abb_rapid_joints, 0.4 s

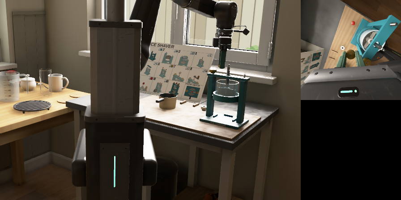R joints 48 35 68 0 77 -130, 376 -451 242, 0 1 -100, -99 14 0, 27. Torso joints 433. Base. Camera -1136 -4 505, 96 -9 -27, -9 -100 3
MoveAbsJ [48.3,34.9,67.9,0.4,77.3,-130.1], vmax, fine, tool0;
g_MoveTo 27.3;
Set_torso [433.1];
Set_base [0.0,0.0,0.0];

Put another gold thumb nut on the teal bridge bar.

MoveAbsJ [57.1,31.6,65.4,0.1,83.0,-150.3], vmax, fine, tool0;
g_MoveTo 0.4;
